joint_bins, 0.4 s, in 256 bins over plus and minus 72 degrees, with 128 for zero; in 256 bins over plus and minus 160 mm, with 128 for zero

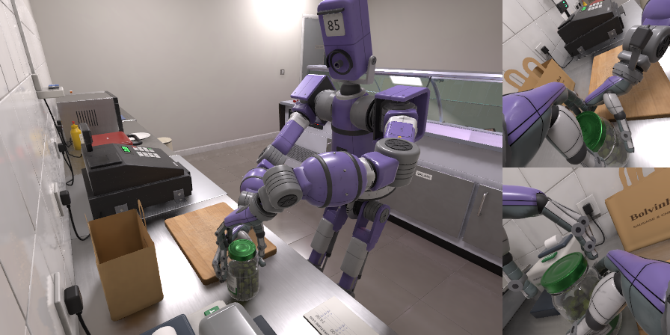R joints 63 -2 -57 53 -150 18 -99, 619 192 68, 13 88 -46, 99 -14 0, 93, tips 15 -7 124, 21 101 126, 4 101 125, -12 102 122. L joints 95 36 -81 55 110 -63 -51, 614 194 136, 0 0 -100, -47 88 0, 81, tips 15 1 124, 21 -95 125, 4 -95 125, -12 -95 122. Torso joints 509. Camera 912 704 589, -49 -78 -38, -84 54 -2

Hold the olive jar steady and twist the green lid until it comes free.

128 128 128 128 128 128 128 225 128 133 128 128 129 128 128 124 128 128 124 128 128 127 128 127 128 128 128 186 128 124 128 128 133 128 128 133 128 128 132 128 128
